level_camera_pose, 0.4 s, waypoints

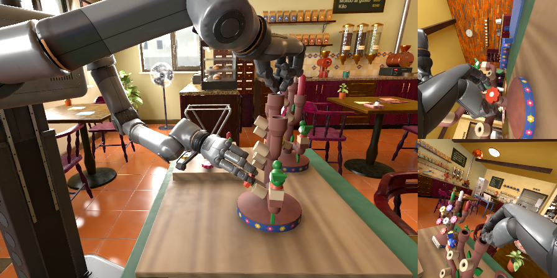R 142 46 491, 26 83 49, 81 -46 36, 0, tips 16 41 123, 24 52 125, 6 51 124, -13 41 61. L 86 260 506, 83 51 -20, -6 45 89, 46, tips 17 -16 123, 26 -79 125, 6 -78 124, -13 -40 64. Base. Camera 369, -1 31 95, 100 2 0
R535511373526583549581454536000t500500500i500500500m500500500r500500500 L522565377583551480494545589046t500500500i500500500m500500500r500500500 B500500500

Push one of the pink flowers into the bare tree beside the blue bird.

Rt501503499i500498499m500499500r500500499 L509558411564576488472538588059t500507500i501495500m500494500r500500503
